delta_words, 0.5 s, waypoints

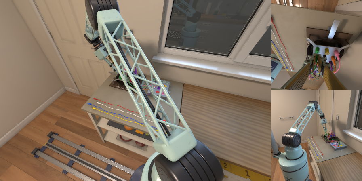R -167 606 870, 54 82 -20, 35 -1 94, 10. Base. Camera 1560, 0 71 71, 100 0 0

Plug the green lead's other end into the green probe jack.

R down 13 away 1 tipaway 0 close 10 B500500500
